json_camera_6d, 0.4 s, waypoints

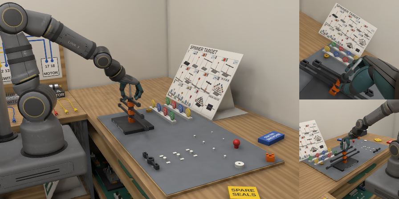R -75 -9 1269, -3 85 53, 95 -13 27, 31, tips 12 18 104, 20 61 106, 5 61 105. Base. Camera 487, -4 -96 -29
{"arm": {"position": [-0.075, -0.009, 1.269], "rotation": [-0.297, -0.514, 0.805, 0.954, -0.134, 0.266], "gripper": 0.031, "thumb": [0.012, 0.018, 0.104], "index": [0.020, 0.061, 0.106], "middle": [0.005, 0.061, 0.105]}, "base": [0.000, 0.000, 0.000]}

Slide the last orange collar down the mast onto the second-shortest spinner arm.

{"arm": {"position": [0.040, -0.004, 1.159], "rotation": [0.129, -0.573, 0.810, 0.990, 0.029, -0.137], "gripper": 0.031, "thumb": [0.012, 0.017, 0.104], "index": [0.020, 0.061, 0.106], "middle": [0.006, 0.061, 0.105]}, "base": [0.000, 0.000, 0.000]}
